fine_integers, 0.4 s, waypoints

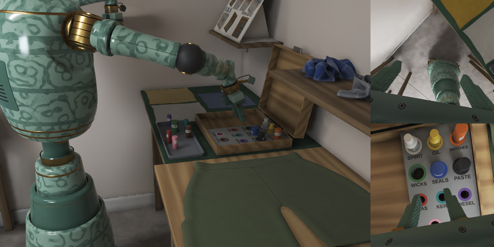R 552 -457 103, 31 -18 -93, -49 -87 0, 42. L 492 269 340, 0 0 -100, 0 -100 0, 110. Base. Camera -557 -1243 630, 66 65 -38, 70 -72 -1
55229,-45683,10284,29045,-7584,5337,4195,49181,26919,33962,31411,19,-12,11000,0,0,0

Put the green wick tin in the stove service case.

51848,-38064,9973,29203,-7194,5258,4195,49218,26931,33948,31412,17,0,11000,14,-6,-2
